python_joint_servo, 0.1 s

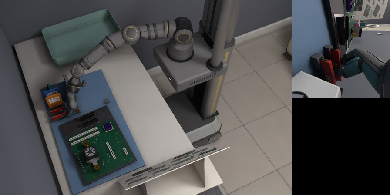R joints 20 82 56 42 -11 35 -118, 735 91 43, 67 -2 -74, 3 100 0, 7, tips 13 29 104, 20 50 105, 6 48 106. Torso joints 515. Base. Camera 723 1065 1398, -23 -54 -81, -91 42 -2
arm.servo_j([0.353, 1.428, 0.980, 0.733, -0.189, 0.618, -2.063])
arm.gripper.move(0.007)
arm.move_thumb(0.013, 0.029, 0.104)
arm.move_index(0.020, 0.050, 0.105)
arm.move_middle(0.006, 0.048, 0.106)
torso.move(0.515)
base.move(0.000, 0.000, 0.000)

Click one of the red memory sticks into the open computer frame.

arm.gripper.move(0.000)
arm.move_thumb(0.013, 0.031, 0.104)
arm.move_index(0.020, 0.045, 0.105)
arm.move_middle(0.006, 0.044, 0.105)
